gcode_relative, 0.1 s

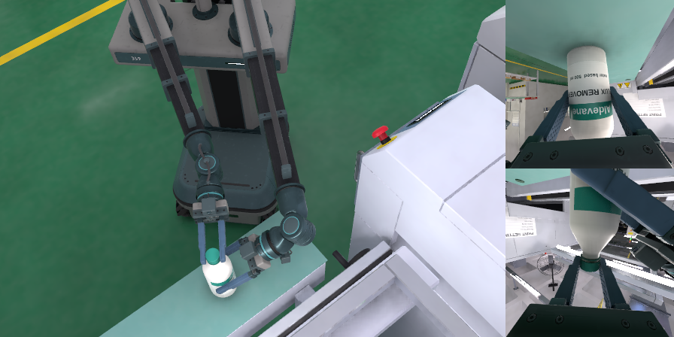R 893 228 1109, 97 23 0, -23 97 0, 32. L 890 222 995, 37 -80 -48, 91 42 0, 69. Camera 1350 492 2229, -53 -16 -84, -15 98 -9

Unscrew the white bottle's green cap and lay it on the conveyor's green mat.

T1 G91 G1 X0.1 Y0.3 Z0.1 A0.0 B0.2 C4.1 S0.1
T2 G91 G1 X0.0 Y-0.1 Z0.0 A0.0 B0.0 C0.0 S58.9
